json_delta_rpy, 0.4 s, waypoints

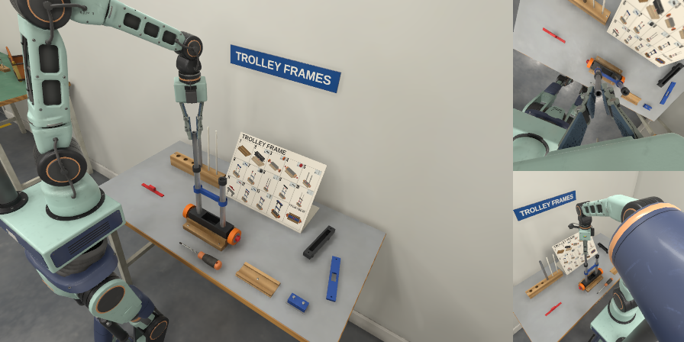R 411 -100 437, 1 0 -100, 71 -71 1, 15. Base. Camera -261 -759 974, 69 41 -60, 55 -83 6

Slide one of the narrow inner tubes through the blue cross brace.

{"arm": {"position": {"x": -0.4, "y": -0.5, "z": -84.9}, "grip": 0.05}, "base": {"forward": 0.0, "left": 0.1, "turn_left": 0.0}}
